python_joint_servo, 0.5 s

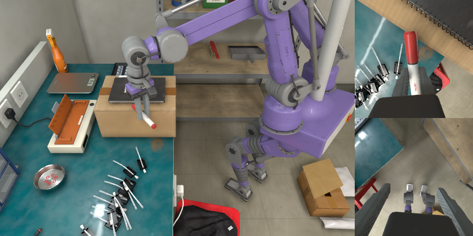R joints -28 38 55 -5 81 28, 508 88 320, 0 0 -100, 0 -100 0, 80. L joints 62 19 102 8 85 -70, 213 637 174, -1 0 -100, -13 -99 0, 16. Torso joints 238. Camera -301 997 764, 50 -51 -70, -71 -70 1
right.servo_j([-0.482, 0.663, 0.960, -0.080, 1.421, 0.488])
right.gripper.move(0.080)
left.servo_j([1.088, 0.324, 1.784, 0.144, 1.491, -1.220])
left.gripper.move(0.016)
torso.move(0.238)

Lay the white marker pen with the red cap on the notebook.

left.servo_j([0.866, 0.305, 1.628, 0.130, 1.463, -0.871])
left.gripper.move(0.000)
